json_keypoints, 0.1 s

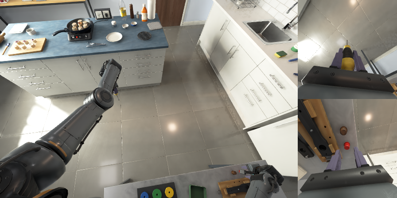R 489 -546 66, 8 -13 -99, 82 57 -1, 42. L 542 513 193, -2 -2 -100, -30 -95 2, 30. Base. Camera 218 31 962, 44 24 -87, 48 -88 0
{"right": {"points": [478.8, -530.7, 184.9, 463.3, -563.5, 66.4, 513.9, -528.4, 66.1]}, "left": {"points": [543.5, 515.3, 312.8, 534.1, 489.2, 193.4, 548.9, 536.8, 192.3]}, "base": [0.0, 0.0, 0.000]}

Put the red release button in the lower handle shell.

{"right": {"points": [481.0, -531.7, 182.9, 462.3, -561.8, 64.2, 517.1, -533.6, 64.3]}, "left": {"points": [543.8, 515.4, 313.4, 538.7, 503.5, 193.7, 544.7, 522.8, 193.2]}}
